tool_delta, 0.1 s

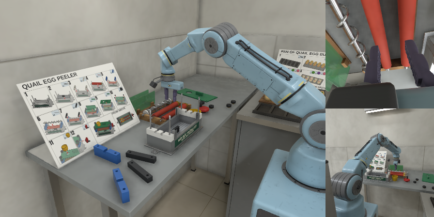R 22 385 1081, 0 100 1, 82 0 -57, 34. Base. Camera 474, 0 38 93, 100 0 0

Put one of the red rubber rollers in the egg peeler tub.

R500506505500500500500
